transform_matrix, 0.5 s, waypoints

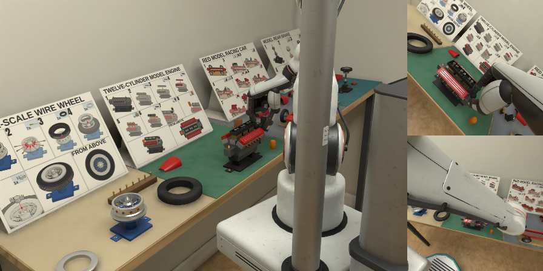R 503 -277 115, 7 5 -100, 87 49 8, 4, tips 21 49 177, 22 85 178, 9 64 90, -14 61 79, -31 59 72. Base. Camera -469 675 641, 75 -54 -38, -60 -80 -5
matrix: -0.489 0.870 0.065 0.503 0.872 0.486 0.050 -0.277 0.012 0.082 -0.997 0.115; gripper: 0.004; thumb: 0.021 0.049 0.177; index: 0.022 0.085 0.178; middle: 0.009 0.064 0.090; ring: -0.014 0.061 0.079; little: -0.031 0.059 0.072
base: 0.000 0.000 0.000

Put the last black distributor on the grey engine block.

matrix: -0.488 0.871 0.066 0.503 0.873 0.485 0.049 -0.277 0.010 0.082 -0.997 0.132; gripper: 0.010; thumb: 0.021 0.044 0.177; index: 0.021 0.088 0.178; middle: 0.009 0.064 0.092; ring: -0.014 0.060 0.080; little: -0.030 0.059 0.073
